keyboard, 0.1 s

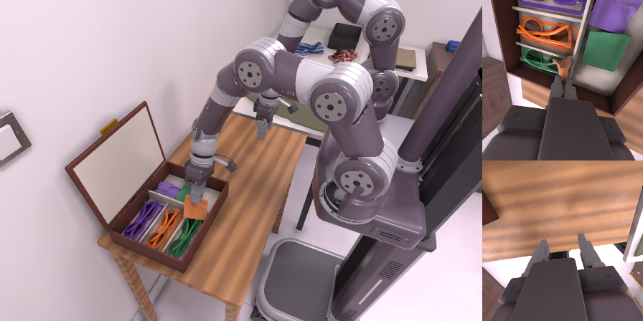R 118 659 823, -1 100 0, 37 0 93, 59. L -97 712 551, -13 94 -32, 34 34 87, 7. Base. Camera 813, 4 70 71, 100 -5 0

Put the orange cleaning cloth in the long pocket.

L> d1 f3 w3
